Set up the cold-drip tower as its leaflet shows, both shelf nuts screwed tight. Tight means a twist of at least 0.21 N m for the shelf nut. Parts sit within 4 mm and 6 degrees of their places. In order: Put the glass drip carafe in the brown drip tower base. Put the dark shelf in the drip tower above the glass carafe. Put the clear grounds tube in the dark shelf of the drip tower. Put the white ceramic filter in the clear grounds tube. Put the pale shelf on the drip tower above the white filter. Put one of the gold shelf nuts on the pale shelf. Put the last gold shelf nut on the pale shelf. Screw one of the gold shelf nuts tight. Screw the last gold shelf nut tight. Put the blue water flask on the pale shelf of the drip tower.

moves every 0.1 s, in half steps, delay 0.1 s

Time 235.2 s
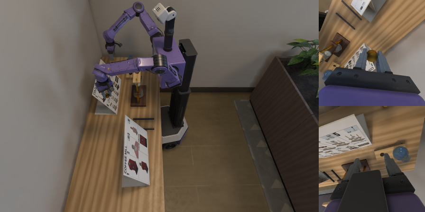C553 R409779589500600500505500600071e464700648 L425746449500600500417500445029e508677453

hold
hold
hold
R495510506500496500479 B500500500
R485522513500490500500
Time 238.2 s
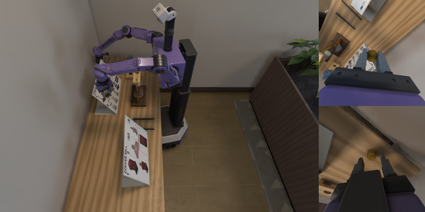C553 R368841618500600500426500567050e439742632 L425746449500600500417500445029e508677453

R500536500
R500524500
R501512501
R500508500
hold
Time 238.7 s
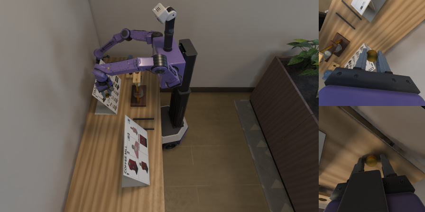C553 R368847618500600500426500567050e438748629 L425746449500600500417500445029e508677453

hold
hold
R500500500500500500468
hold
hold
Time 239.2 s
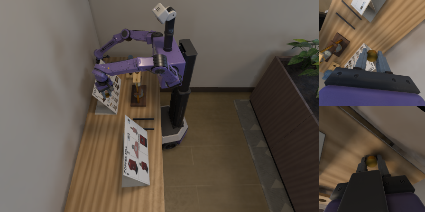C553 R368848618500600500426500567029e438748628 L425746449500600500417500445029e508677453

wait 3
R501488499
R501472499
R500448500500496500500
R503428500500492500500
R514406497500482500500
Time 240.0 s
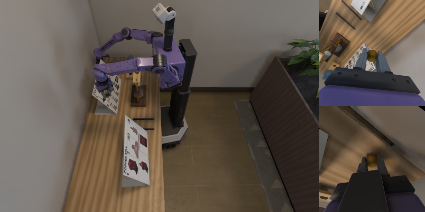C553 R368845618500600500426500567029e439745630 L425746449500600500417500445029e508677453

R527392489499470499500e527428553
R545388479499460499500e539432564
R561392470500456497500
R575402458501456499500
R583410449501456499500
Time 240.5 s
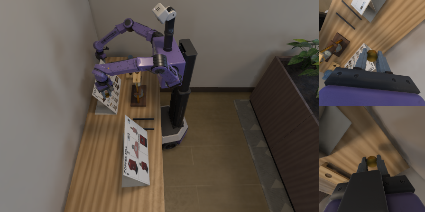C553 R373824616500600499414500552029e445730642 L425746449500600500417500445029e508677453

R587420442500454497500
R587424436500454497500
R582432437500458497500e531480526
R573440440501462499500e522486518
R555454453501472499500
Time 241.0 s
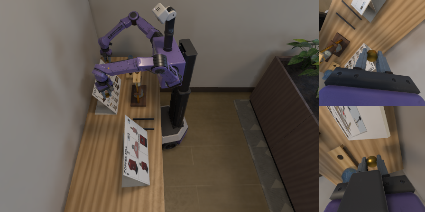C553 R393803602500600500401500517029e455721652 L425746449500600500417500445029e508677453

R536468465501480499500
R518484481500490497500
R507494493499494499500
hold
hold
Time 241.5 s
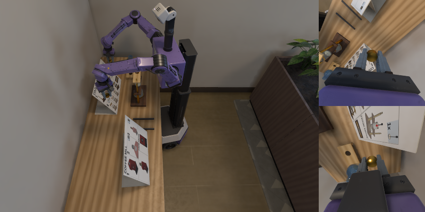C553 R400797595501600500400501502029e457719653 L425746449500600500417500445029e508677453

hold
R501498499 B499500500
B492500495
B479500486
B464501476
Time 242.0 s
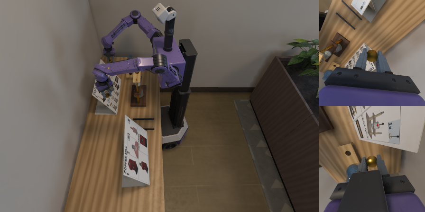C553 R401797595500600500400500502029e458719654 L425746449500600500417500445029e509677453

R510494507 L512492508 B452501468
B443502463
B439502460
B439502460
B443502463
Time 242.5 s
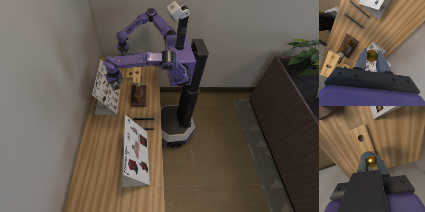C553 R429797614500600500401500512029e496720667 L438746467500600500411500454029e522677462

B451501468
B463501476
B478500485
R493504496 L491504495
R490504496
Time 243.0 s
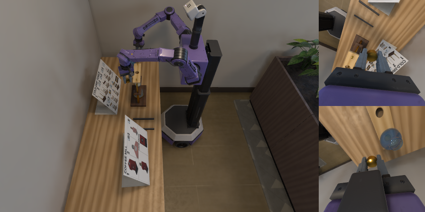C553 R464796631500600500403500524029e531720675 L456746483499600500406499465029e536677468

hold
L500500500
hold
hold
hold
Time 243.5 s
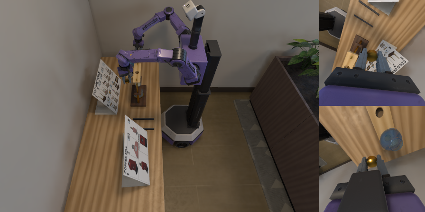C553 R463797630500600500403500524029e531719674 L454746483500600500406500465029e536677468

hold
hold
hold
hold
R501492490500494500500 L506502508
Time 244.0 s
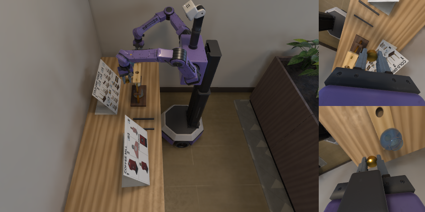C553 R463797630500600500403500524029e531719674 L454746483500600500406500465029e536677468

R501484476500488500500 L508510521
R503470453500476500500 L517520543
R504460435500466500500 L525528564
R505452422500458500500 L535534585
R505450416500456500500 L538540596
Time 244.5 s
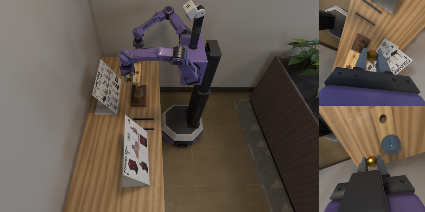C553 R463792624500600500401500512029e529717672 L457749489500600500406500465029e537676470

R504450414500456500500e468476464 L538542599
R504452414500456500500 L537542595
R504454414499454499500 L529538577
R503454412499454499500 L522534556
R504454411497454500500 L512530531
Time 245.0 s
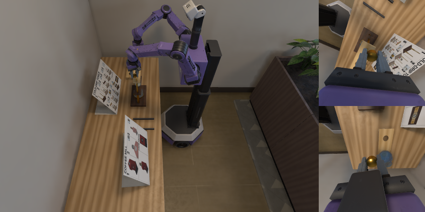C553 R464782605501600501403501477029e521710663 L465759510500600500406500465029e537673480

R503454409499456501500 L505526513
R503454409499456501500e467482447 L501518501
R502456411500456500500e466486443
R502456411500456500500e467488442
R502458411500456500500
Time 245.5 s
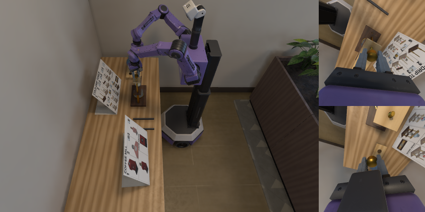C553 R464772585501600500416501445029e514705652 L466764514500600500406500465029e535674482

R503458409499456501500
R503460412500456500500
R502466419499460501500
R501478432500466500500
R501498455499478501500
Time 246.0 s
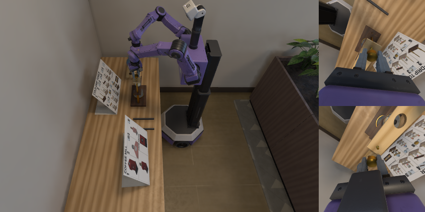C553 R465763565501600501440501420029e508702637 L466764514500600500406500465029e535674482

R501512476499488501500
R500514492
R500508500499498499500e494512500
Re496508502
R500500500500500500500
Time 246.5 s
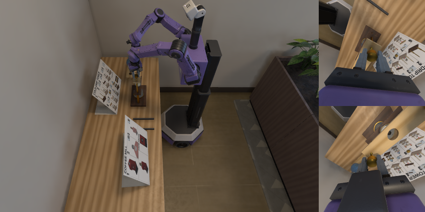C553 R465764559500600500448500414029e505703632 L466764514500600500406500465029e535674482

hold
hold
R503506500 L503506500
R504514501 L503514500
R504520501 L503520500
